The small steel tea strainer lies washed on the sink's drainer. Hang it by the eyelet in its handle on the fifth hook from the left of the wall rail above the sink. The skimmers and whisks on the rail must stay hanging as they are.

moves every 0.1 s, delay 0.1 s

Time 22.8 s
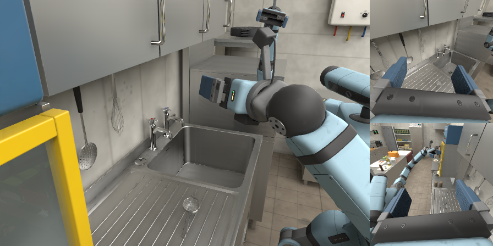C523 R587511531470507405407478528094e613604601 L521538380458507591589520540094e605602301

hold
L499509503498500500500
L498522509495500499500
L496537516491501498500
L495550521487501498496
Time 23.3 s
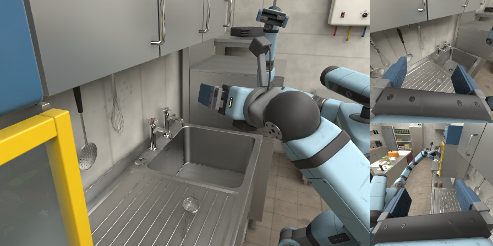C523 R587511531470507405407478528094e613604601 L521545382458512590590521539094e603605301

L496556524485502497500e482527506
L496557526484502497494e495508502
L498557526483502497500e509484496
L499556527482502497500
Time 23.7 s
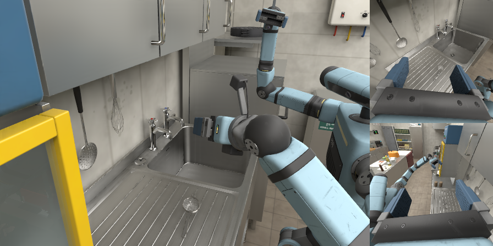C523 R586512531470507405406479528094e613604601 L519570393462534586592526531088e598615303

L498555527482503497500
L497557530481504496497
L496556530481504495500
L497554530481504495500
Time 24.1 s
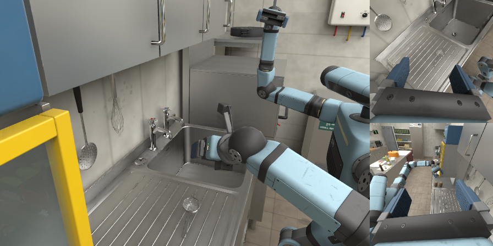C523 R587511531470507405407478528094e613604601 L518594406468559574594528519085e604593303

L497553530481504496500
L496552530481504496496
L494552530481505495500
L493552530482505495500
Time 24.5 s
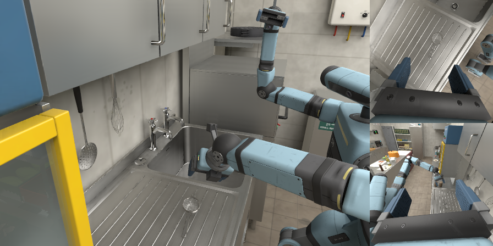C523 R587511531470507405407478528094e613604601 L516618419478580556597524505081e595568317

L493552530482505495500
L492551530483505495496
L490551530484505494500e453497558
L489552529485505494500e451520546
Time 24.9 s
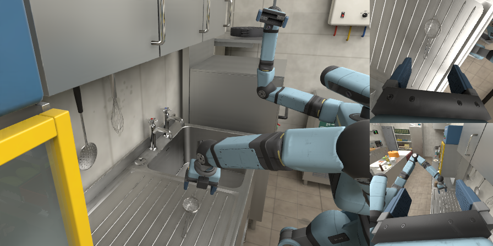C523 R587511531470507405407478528094e613604601 L513641432489594533598515491077e576554343

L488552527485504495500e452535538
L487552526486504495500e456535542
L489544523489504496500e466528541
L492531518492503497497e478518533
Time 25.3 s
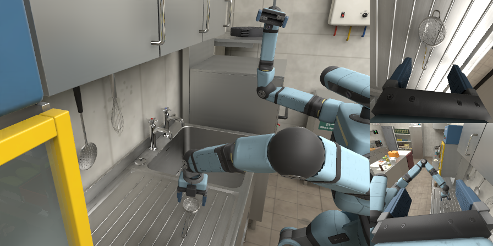C523 R587511531470507405407479528094e613604601 L508664443499599512598503482077e555566362

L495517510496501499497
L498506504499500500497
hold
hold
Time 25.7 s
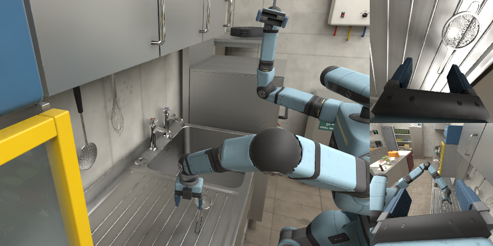C523 R587511531470507405407478528094e613604601 L506671447501600506598500481074e549571372

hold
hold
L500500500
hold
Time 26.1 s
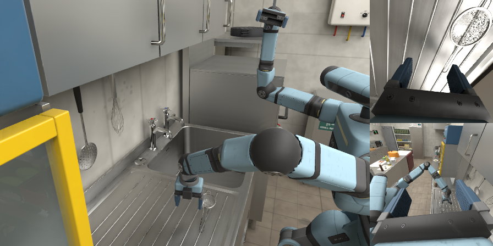C523 R587511531470507405407478528094e613604601 L506671447501600506598500481074e549571372

hold
L501500500499500500491
L509501500497501501500e500501499
L518503500494501501473e499502499
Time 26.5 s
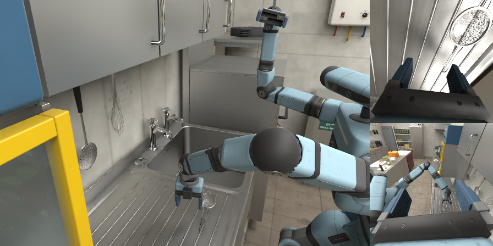C523 R587511531470507405407479528094e613604601 L506671447501600505598500481065e549571372

L526507500490501502500e497504504
L529512500487502503490e495505510
L523519500487502503500e492510514
L515524500490502502500e489518512
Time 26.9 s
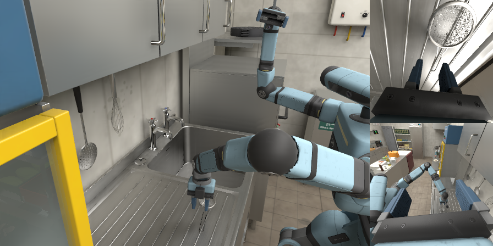C523 R587511531470507405407478528094e613604601 L518675447497599489598500478036e548572373

L508525500494501501500e489522508
L502522499e492518504
L500515499e495513503
L500508500e498506501
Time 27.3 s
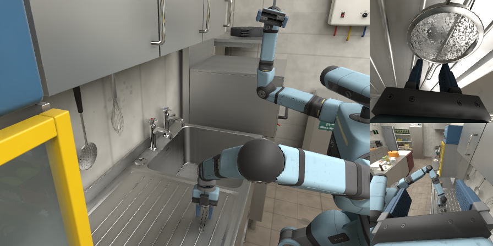C523 R587511531470507405407479528094e613604601 L520685447496598482597500477036e544580377

L500502500500500500500e499503501
L500500500
hold
L500500500500500500464
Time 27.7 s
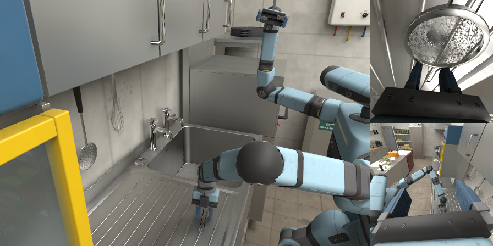C523 R587511531470507405407478528094e613604601 L520686447496598482597500477036e543581377

L500500500
hold
hold
hold
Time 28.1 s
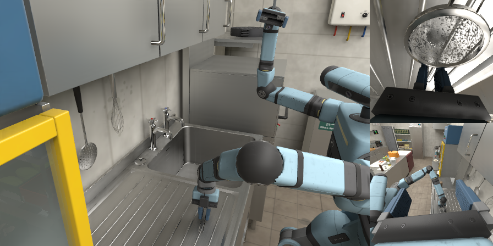C523 R587511531470507405407478528094e613604601 L520686447496598482597500477017e543581377

hold
L500493500
L500484499
L501476497501499500500
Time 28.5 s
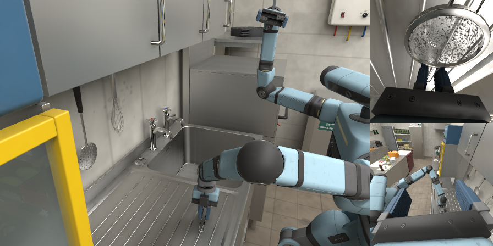C523 R587512531470507405407479528094e613604601 L520685447496598481597500477017e543581377

L502471494503498500500
L503469484508496502500
L505469473513493503500e524495441
L506467468517490503500e531503429
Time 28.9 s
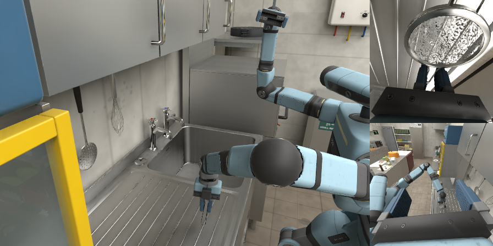C523 R587512532470507405407479528094e613604601 L521671442494599490598504482017e549575367

L505465469519488503500e537510427
L503464473521488504500
L501465477521488504500
L498465480521489505500
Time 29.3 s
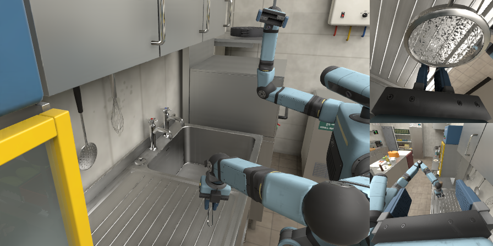C523 R587511531470507405407478528094e613604601 L523658430489598515599512499017e565579336

L495466483520490505500
L494471487516492504500
L496480492511494503500
L498490497506497502500
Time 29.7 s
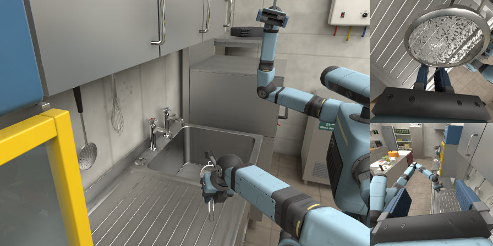C523 R587511531470507405407478528094e613604601 L522642422477588541597516520017e580590317

L499497500
hold
hold
hold
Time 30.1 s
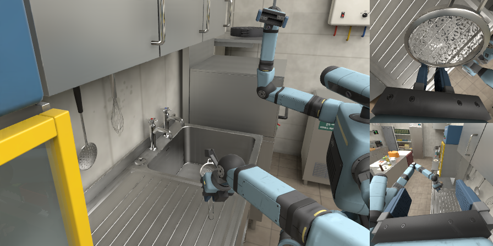C523 R587511531470507405407479528094e613604601 L521640421475586544596517522017e582593314

hold
L499499502500498499500
L499499505500496498500
L499498508500495497500
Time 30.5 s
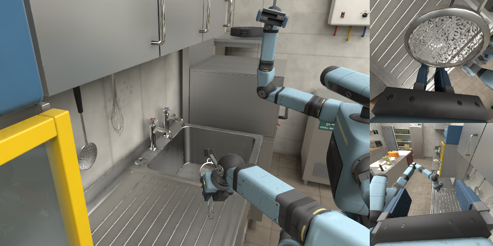C523 R587511531470507405407478528094e613604601 L521640422475587544596516524017e582592315

L499497510500493496500
L498495511500491494500e491480514
L498494513500488492500e491474516
L497492515501485490500e490471520
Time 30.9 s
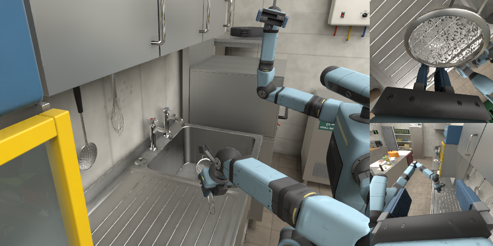C523 R587511531470507405407478528094e613604601 L520639427477588541593508535017e579586319

L496490517503481486500e490469524
L494486518506475481500e492469525
L492484517509470477500e494475521
L491482516515467474500e496485513
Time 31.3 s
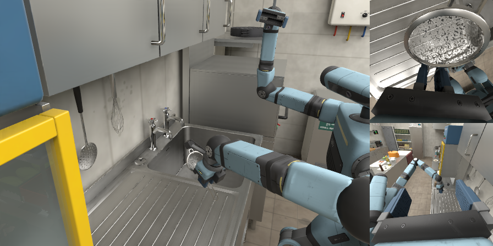C523 R587512531470507405407478528094e613604601 L519635433484591539579488560017e574572329

L490480515523463471500e500499501
L487477513532459470500
L484476510538458473500
L483478505539463480500e510535471
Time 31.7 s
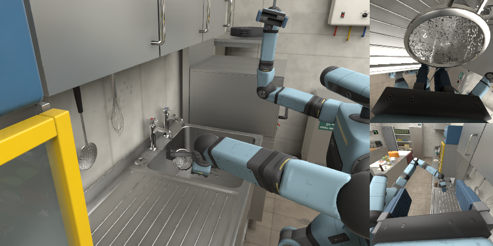C523 R587512532470507405407479528094e613604601 L513624441491573568512433574017e574571331

L484481502535469488500e510535473
L486483499531474494500e509528480
L487484498527477497500e508521485
L487485496524480500500
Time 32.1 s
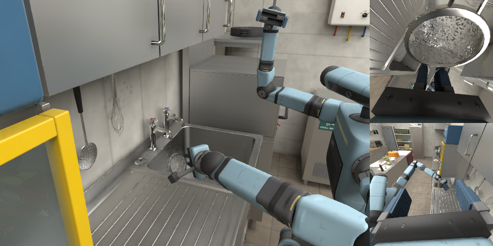C523 R587511531470507405407479528094e613604601 L506616441465535587474407527017e578584320

L487486494522482502500
L487486493520483502500
L487486492517485503500e500492503
L487487490515486504500e499490504
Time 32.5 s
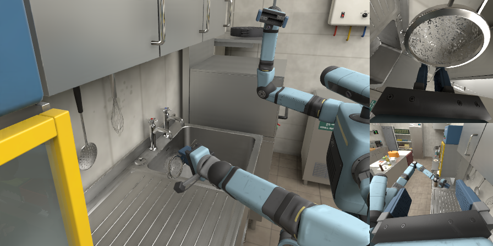C523 R587511531470507405407478528094e613604601 L500610438441507581473404489017e580587318

L487486488515486504500e499492503
L487487486514487504500e498492505
L487488485511488505500e498490506
L488489485509489505500e499489505
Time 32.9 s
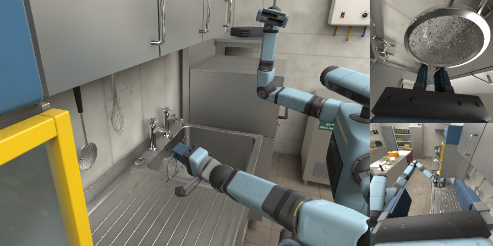C523 R587511531470507405407478528094e613604601 L494604433427487567484408464017e579584320

L489490484508491504500e499490506
L490491484507492504500e500491504
L492492486506493503500e501492503
L494495490504495502500e501494502
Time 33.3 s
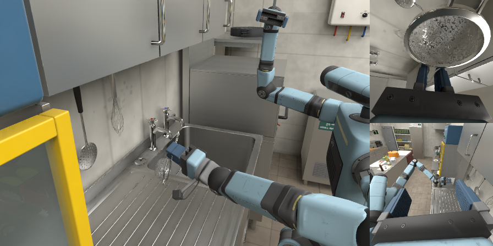C523 R587511531470507405407478528094e613604601 L490599426420475554496412452017e579579322

L497497494e501496501
hold
hold
hold
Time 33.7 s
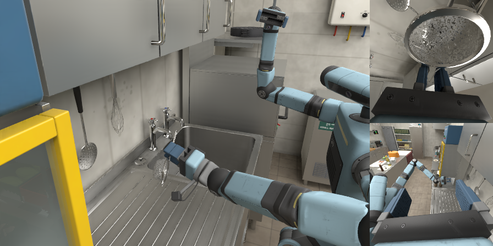C523 R587511531470507405407478528094e613604601 L488598423418472551498413450017e580577322

hold
L506499489500500497500
L513498478501500495500
L518497470501500494500
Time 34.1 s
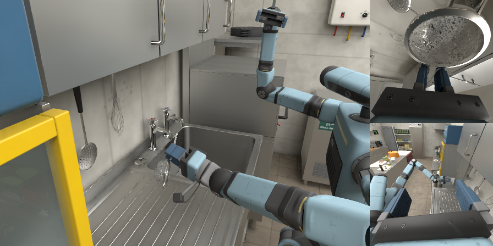C523 R586512532470507405406479528094e613604601 L490598420417475551496413450017e582579320

L518498468501500494500
L515499475502501495500e528543473
L510500483502501496500e520539481
L508500487501501498500e516525488
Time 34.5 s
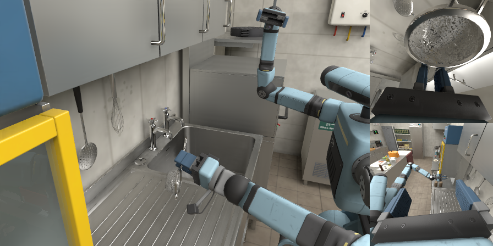C523 R587511531470507405407478528094e613604601 L497597409416480551489415448017e595594306

L507499489502501498500e514507493
L508499489503501498500
L508499487505501498500
L504499489509501499500
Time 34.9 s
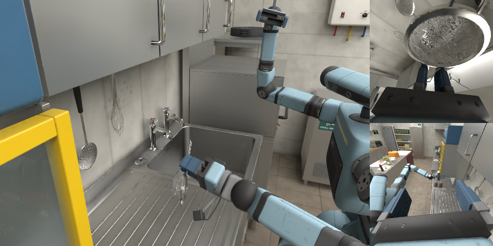C523 R587511531470507405407478528094e613604601 L501598403416481551485418445017e602600302

L496499499514502501500
L486499510517502502500
L478497518517501502500e463581515
L473495523516500500500e456583529
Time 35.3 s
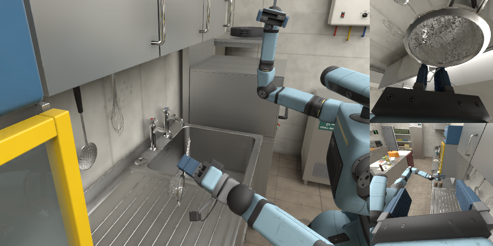C523 R587511531470507405407478528094e613604601 L498597404418470548484431429017e599612302

L469490529515499498500e451567540
L465488533513498495500
L463487534511498491500
L462486533510498488500
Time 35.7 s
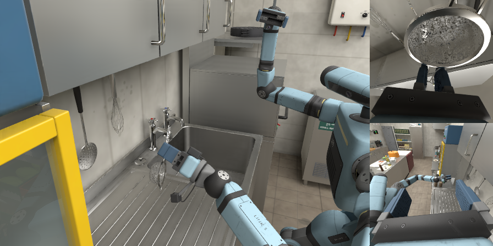C523 R587511531470507405407478528094e613604601 L483592417415464539482449416017e578641319

L462484531509498486500
L462484531507498483500
L464484531505498482500e464478540
L465484531504498481500
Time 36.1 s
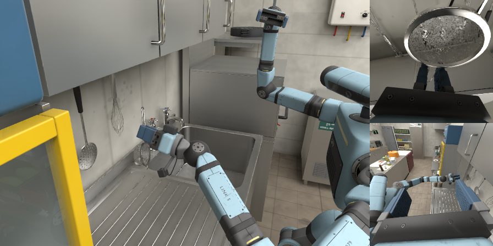C523 R587511531470507405407478528094e613604601 L466586432408480533475465410017e558642339

L467485530503499481500
L468486530503500481500
L469485530504499481500
L470485531505499481500
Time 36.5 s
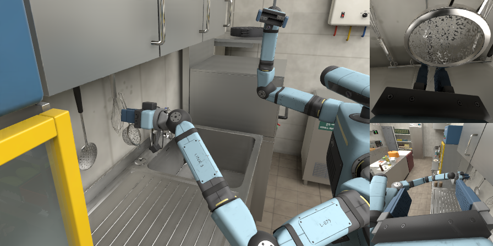C523 R587511531470507405407478528094e613604601 L453579444405501532468477408017e545631359

L472484533506500482500
L475485531506500483500
L481489523505500487500
Re500500500 L488493514504499492500e497483523
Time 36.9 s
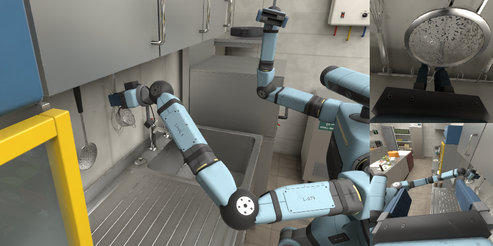C523 R587512531470507405407479528094e613604601 L440572461410526534463495407017e537618382

L494498504
L498500498501500499500
hold
hold
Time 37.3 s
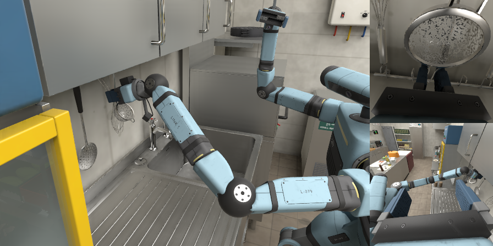C523 R587511531470507405407478528094e613604601 L438570463411529535464500407017e536614388

L500500500
hold
L501499503
L503497508500499499500
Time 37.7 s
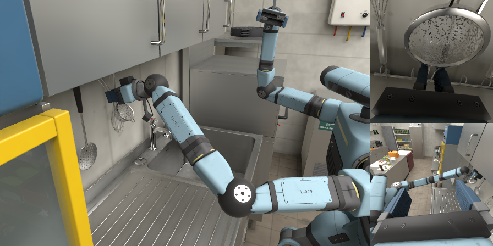C523 R587511531470507405407478528094e613604601 L438570464411529535464500407017e536614388

L504495514
L504494518500499499500
L503493519
L502493519499500498500
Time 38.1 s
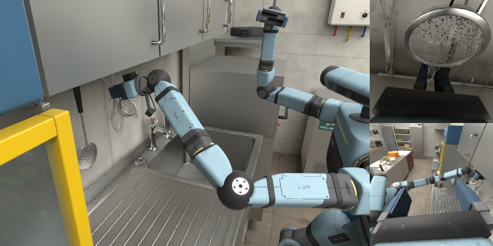C523 R587511531470507405407478528094e613604601 L439569469411530534465500406017e535612393

L498492518
L493491516
L490493512
L489495507500499500500
